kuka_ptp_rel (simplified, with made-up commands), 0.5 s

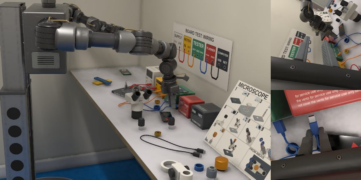R joints 87 -1 -110 56 -65 1 136, 645 -49 47, 17 4 -98, 24 -97 0, 15. L joints 81 88 -100 128 2 28 -3, 435 273 310, 37 -92 -10, -25 1 -97, 29. Torso joints 704. Base. Camera 212 -1823 716, 13 94 -31, 99 -13 3

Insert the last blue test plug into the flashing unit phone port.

R: PTP_REL {A1 -0.60, A2 -3.94, A3 -1.88, A4 -9.98, A5 0.49, A6 4.38, A7 -4.69}
R: GRIP(0.0)
L: PTP_REL {A1 -0.06, A2 -0.20, A3 -0.05, A4 -0.39, A5 0.09, A6 0.20, A7 0.07}
